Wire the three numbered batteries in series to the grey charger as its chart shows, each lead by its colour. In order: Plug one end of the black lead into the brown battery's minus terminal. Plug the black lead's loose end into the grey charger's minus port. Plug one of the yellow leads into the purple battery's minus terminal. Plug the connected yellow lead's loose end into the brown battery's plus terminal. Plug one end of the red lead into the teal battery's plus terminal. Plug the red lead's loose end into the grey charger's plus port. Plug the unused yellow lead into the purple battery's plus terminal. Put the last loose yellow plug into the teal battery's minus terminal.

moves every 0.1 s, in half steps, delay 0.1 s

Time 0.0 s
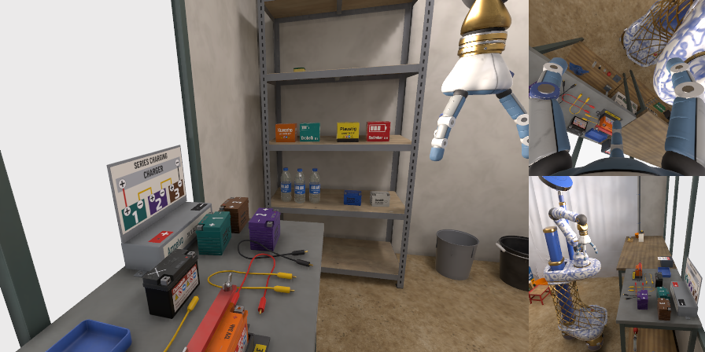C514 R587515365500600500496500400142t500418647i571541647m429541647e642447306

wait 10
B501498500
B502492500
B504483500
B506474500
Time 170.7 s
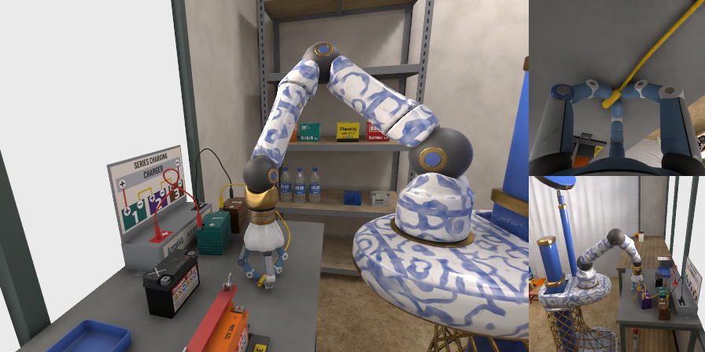C514 R495592382500600494595498468015t500484633i513508633m487508634e535471426

Rt500507496i491495494m510494493
Rt500512493i486492489m514492489
R500500500t500512493i486491489m514492489
hold
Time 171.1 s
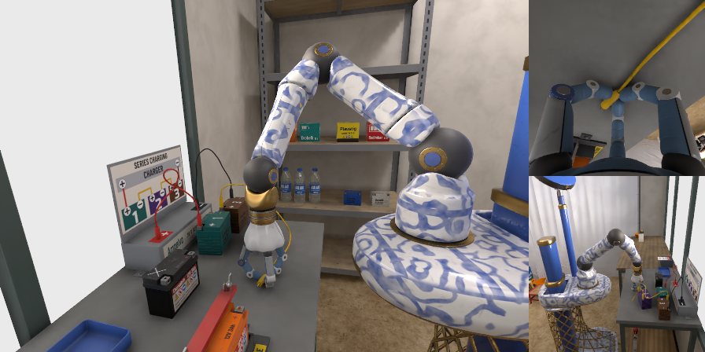C514 R495592382500600494595498468007t500485632i508507630m493507630e535471426

R500500500m510491491
R500502500
hold
hold
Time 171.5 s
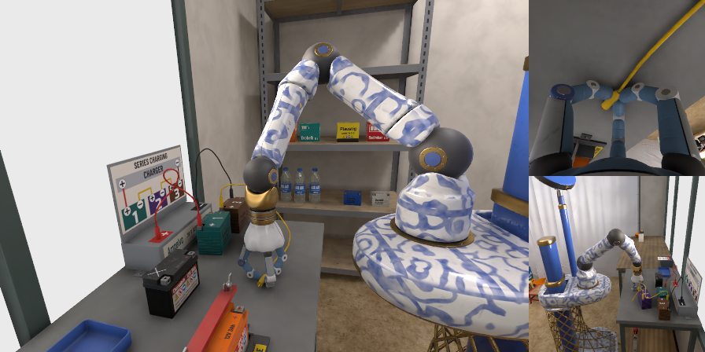C514 R495592382500600494595498468007t500485632i508507630m494507630e535471426

hold
R501490502
R504480502
R504466502
R504456502
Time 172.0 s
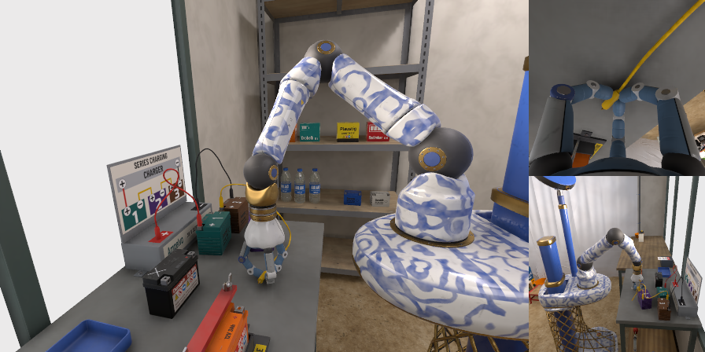C514 R496590382500600494595498468007t500485632i508507630m494507630e536470426

R505440506
R509422508502498499500
R510398510504494502500
R510382512509488505500e583440484
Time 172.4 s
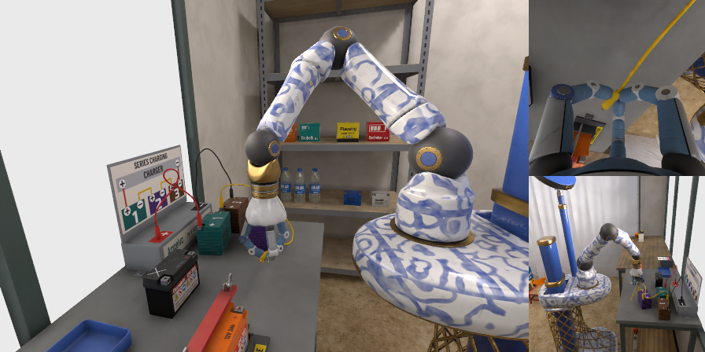C514 R497575384500600495595499469007t500485632i508507630m494507630e545463426

R510374515516482507500e588438471
R508374519520478509500e589442463
R505374525523476509500e588450459
R503374529526474510500e582462464
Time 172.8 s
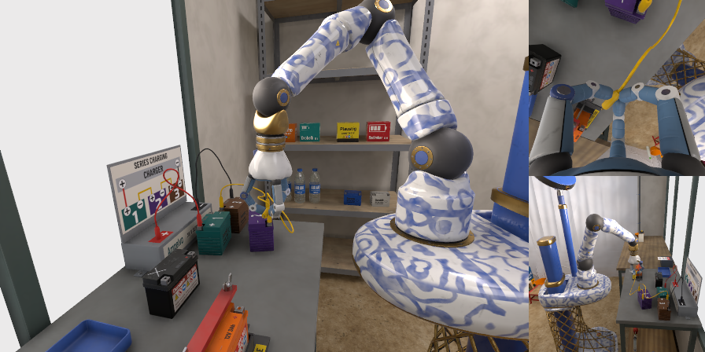C514 R499549387493599507598509482007t500485632i508507630m494507630e563450421

R500378531529472510500e569476477
R496378532532470510500
R488382539535472508500
R477386548536472506500
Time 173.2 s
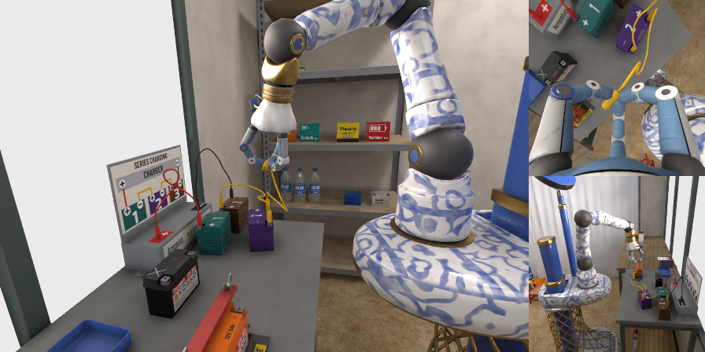C514 R499527393483596522599517502007t500485632i508507630m494507630e578444416

R453408560538470505500
R432434572538470505500e488492473
R413466577539472504500e473490458
R404490579541474502500e455496465
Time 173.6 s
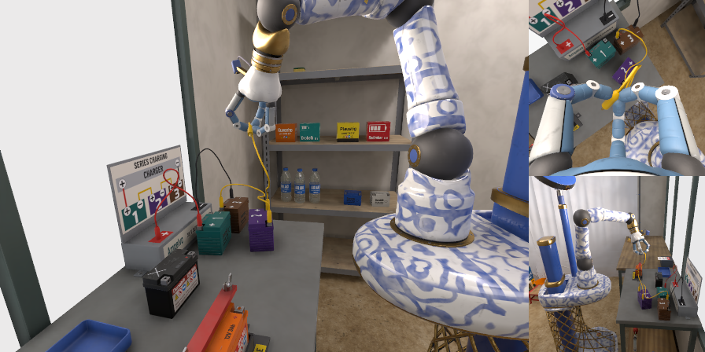C514 R488507408472586543594516529007t500485632i508507630m494507630e580443414

R402510579540476501500e437508490
R402528579538476502500e427522519
R410552577537478501500e423534535
R421572571537480501500e419544541
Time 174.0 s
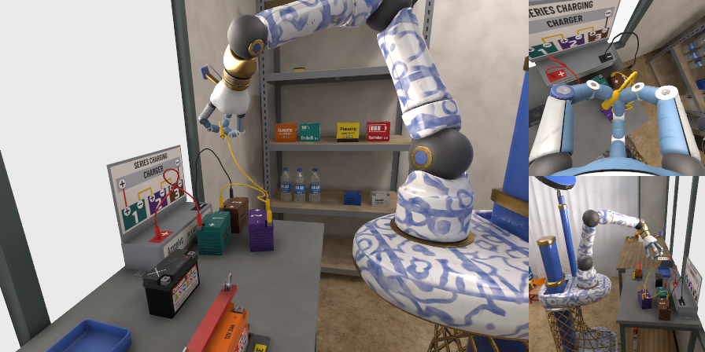C514 R468510425464572559588506547007t500485632i508507630m494507630e568445412

R435592559534482500500e421550539
R447608552528484500500e424556537
R457616549523488499500t500512493e427562537
R465618542516492500500e428568536
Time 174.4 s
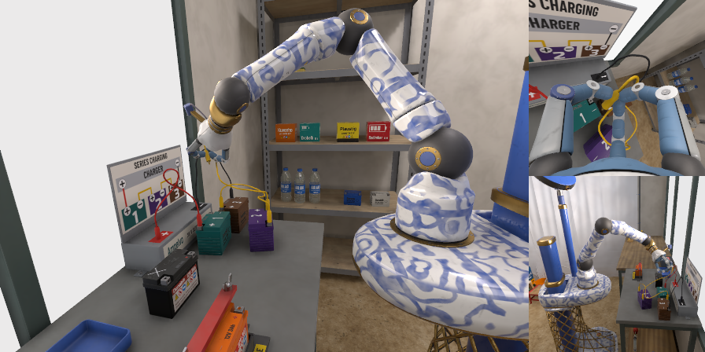C514 R455529437458559569583493556007t500485632i508507630m494507630e551455421

R473614530508496501500e437568531
R483606520e448562525
R490586510501498502500e461552519
R497566503
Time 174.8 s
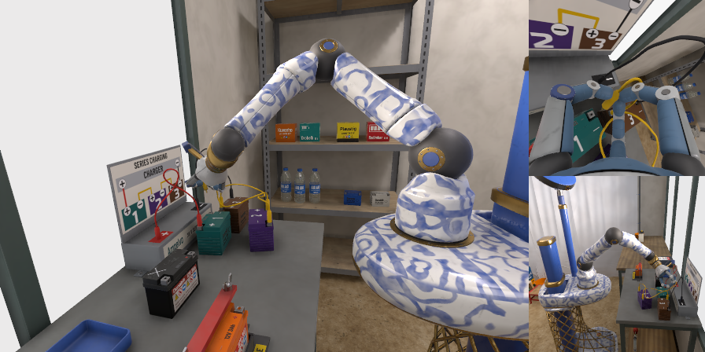C514 R451551443457555572582490557007t500485632i508507630m494507631e538469427

R500548500
R502532499
R502518499
hold
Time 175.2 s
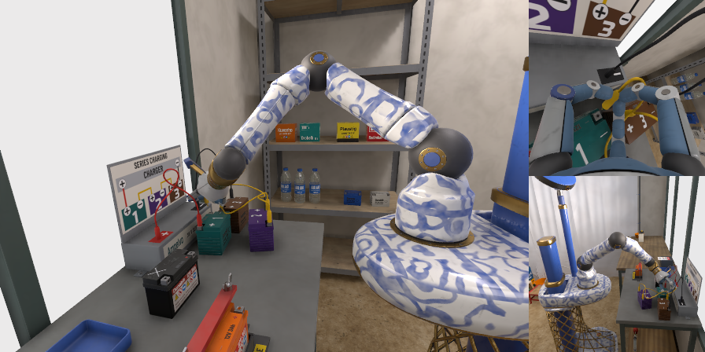C514 R451561443456554572581490557007t500485632i508507630m494507631e534475429

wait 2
R500500500
R502504496
R505508493
R505508493
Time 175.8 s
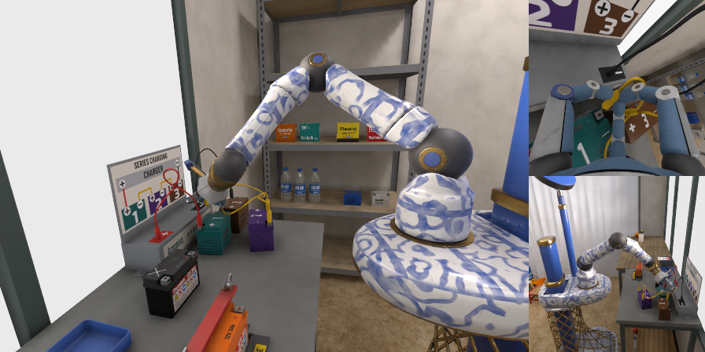C514 R451562443456555572581490557007t500485632i508507630m494507631e533476429

R505508493
R503508495
R503508497
R503510500
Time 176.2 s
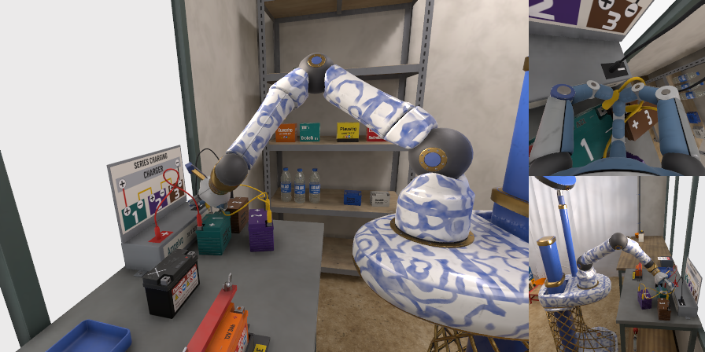C514 R452563442456555572581490557007t500485632i508507630m494507631e532476429

R503510503
R503510503
R503512503
R503512503
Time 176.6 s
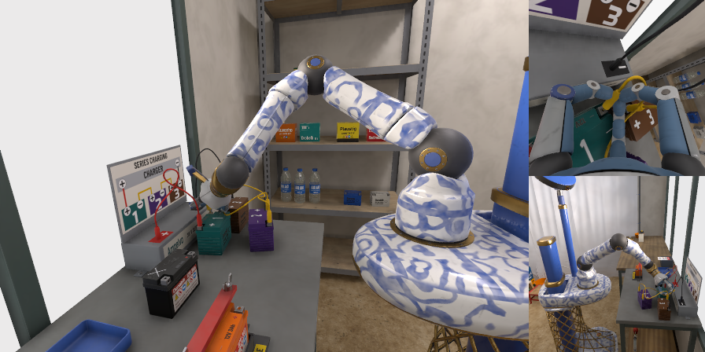C514 R452565442456555572581490557006t500485632i508507630m495507630e532477429

R500498500
hold
hold
hold
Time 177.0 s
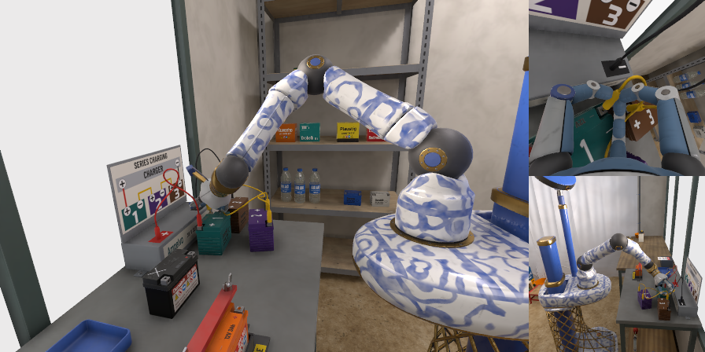C514 R452565442457555571581490557006t500485632i508507630m495507630e532477429

hold
hold
hold
R502500499496500498500
R502500496495500497500
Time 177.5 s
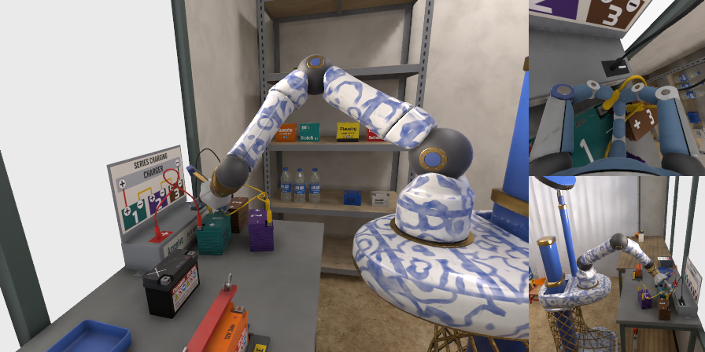C514 R452565442457555571581490557006t500485632i508507630m495507630e532477429

R505498493492500496500
R505498491489500496500
R508498488487502497500
R510498487486504496500
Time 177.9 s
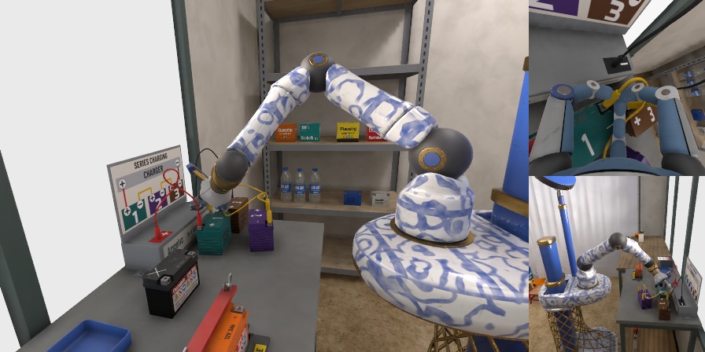C514 R453565441458561568581492558006t500485632i508507630m496508630e534476429

R510500487485504497500
R508500485485504497500t500513492i488491491m508490491
R507500486486504496500
R505500488489504496500
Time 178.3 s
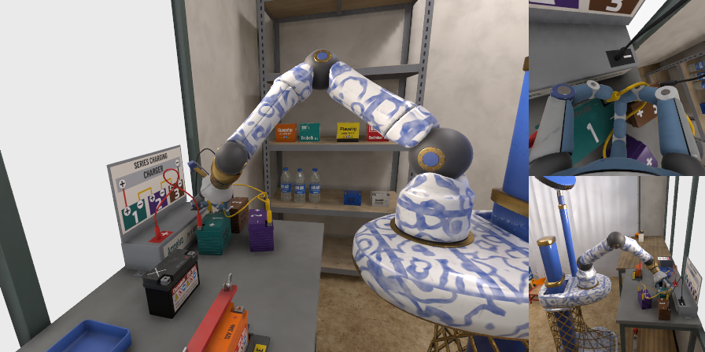C514 R455565438461568563583496556006t500485633i508507630m497508630e536474430

hold
hold
hold
R499504498498500501500t500519487i482488484m514485484
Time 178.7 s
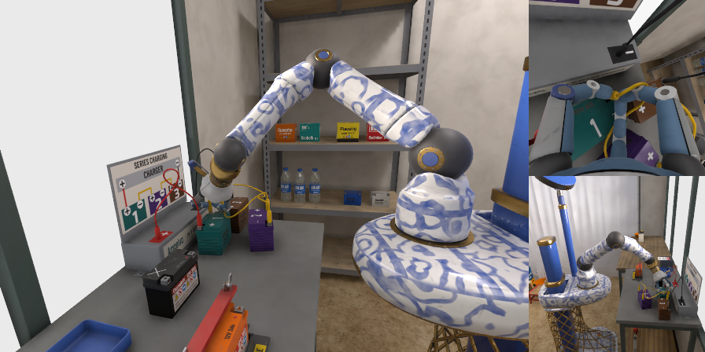C514 R455565437463570561584497555006t500485633i508506631m497508630e537473431

R498508501t500521483i479486479m517484479
R500510503497500500500t500522483m518483479
R500512503496500498500i478486478
R500512503497500497500
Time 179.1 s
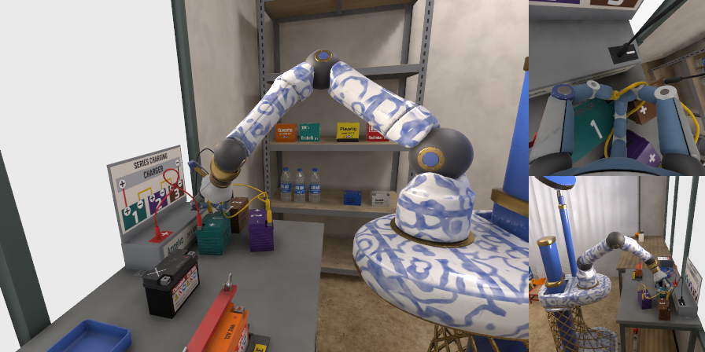C514 R455565438463571560584498555006t500485633i508506630m498508630e537474431

R500512500502500496500
R502514499506500498500
R502514499505500503500
R503516500501500504500
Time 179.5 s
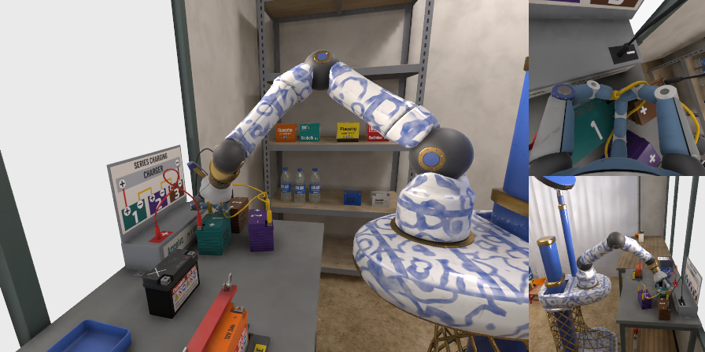C514 R455566438463570561584496555006t500485633i509505630m498508630e536474431

R504516502494500502500
hold
R500512500497500497500
R500510500501500494500
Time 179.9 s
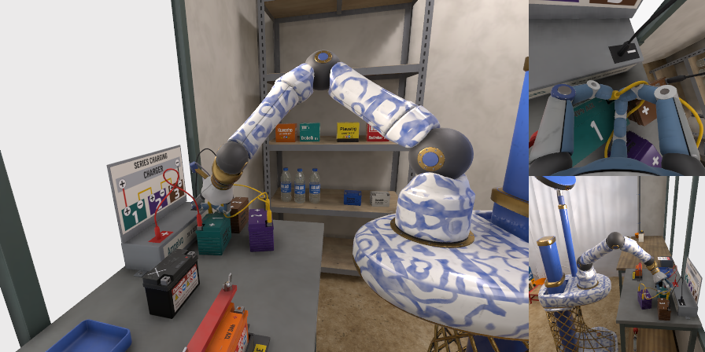C514 R455567438461570560584500555006t500485633i509505631m499508630e536474431

R500512500
R500514500
R500516500
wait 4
R500500500t500519486i480488482m515487482
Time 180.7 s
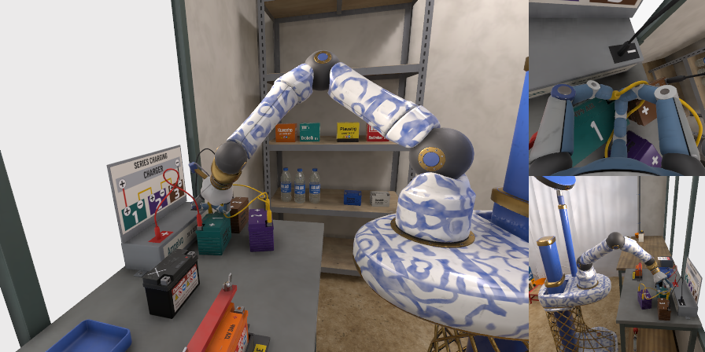C514 R455567438462570560584499554006t500486633i509505630m499508630e536475431

Rt500507494i492495492m502495493
R500498500t500494498i508504500m487505500
R502494496t500488501i514508502m481508502
R504484492t500487502i517508503m481508504
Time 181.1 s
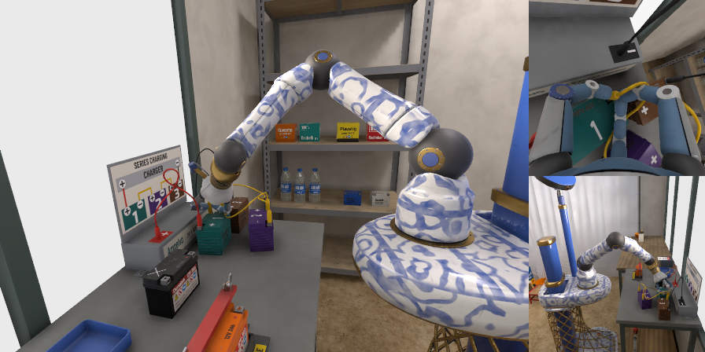C514 R455566438463571560584498555011t500483631i511507630m494509629e536474431

R507474486t500492501i516507503m482504504
R511464485t500498499i512505502m488500502
R513456481i509504501m497498500
R517444473t500501500i500500501
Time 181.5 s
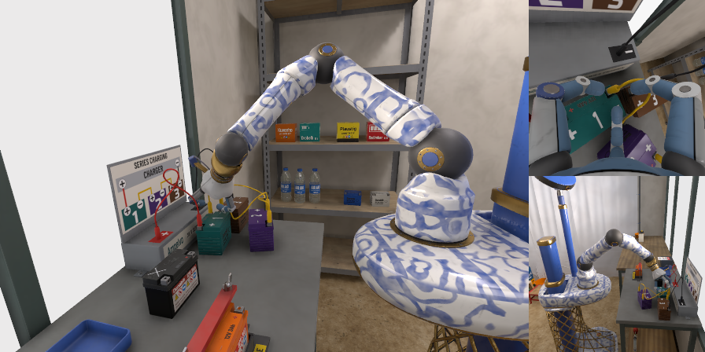C514 R456560435463571560584498555042t500473633i527515633m474514633e538470429

R523432462i496498500m503499500e532456479
R535424445i494498500e537450469
R545422429e541446458
R554432414i498499500e540448451
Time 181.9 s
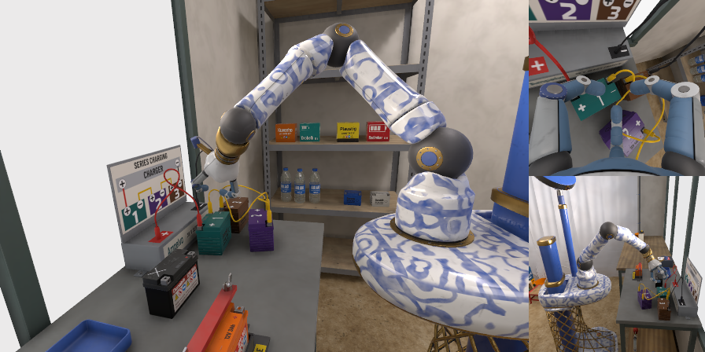C514 R461548427462571560584498555038t500474633i525514633m476513633e545461424

R557446412e534456451
R550462422e524468457
R540476436e516478466
R530488452e508488475
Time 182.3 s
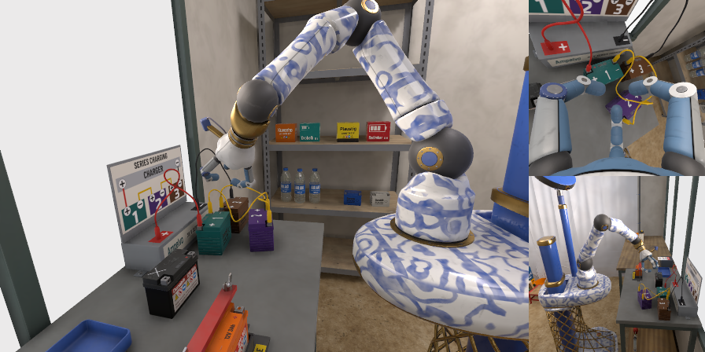C514 R472536410462570560583498555037t500474633i523513633m477513633e553452414

R522494467e504494483
R513496481e501496492
hold
R500500500500500500500
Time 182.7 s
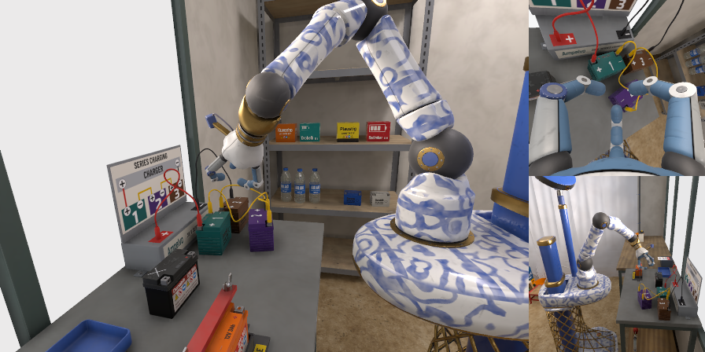C514 R477534402462571560584498555037t500474633i523513633m477513633e554449411

hold
hold
hold
hold
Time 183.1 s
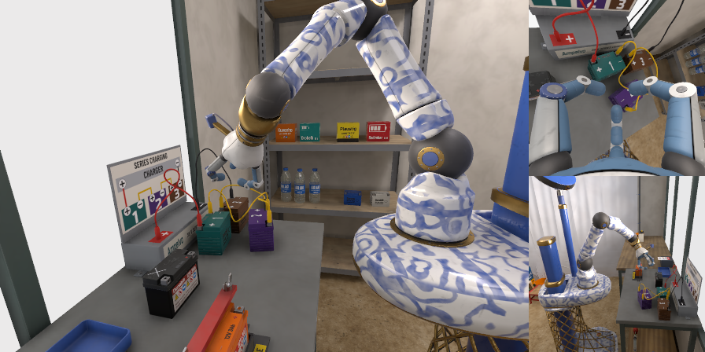C514 R477534402462571560584498555037t500474633i523513633m477513633e554449411

hold
hold
hold
hold
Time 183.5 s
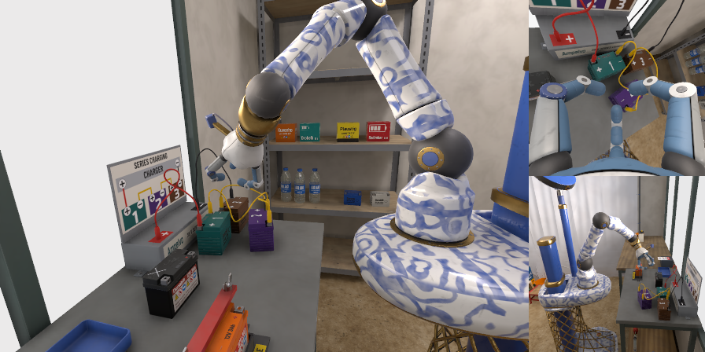C514 R477534402462571560584498555037t500474633i523513633m477513633e554449411

done
